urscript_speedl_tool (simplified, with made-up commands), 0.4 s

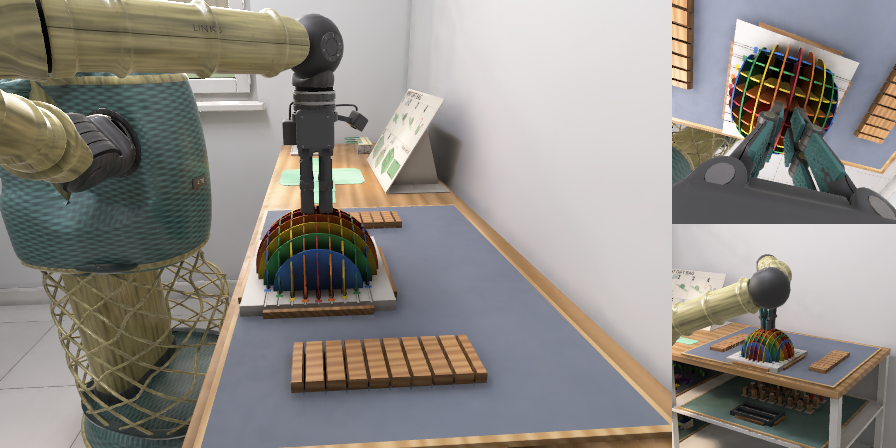R -34 214 626, -1 100 -1, 6 0 -100, 13. Camera 364, 0 38 93, 100 1 0

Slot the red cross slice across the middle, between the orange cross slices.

speedl(in_tool([0.001, 0.000, -0.032, 0.00, 0.00, 0.00]), a=5)
rq_move(225)
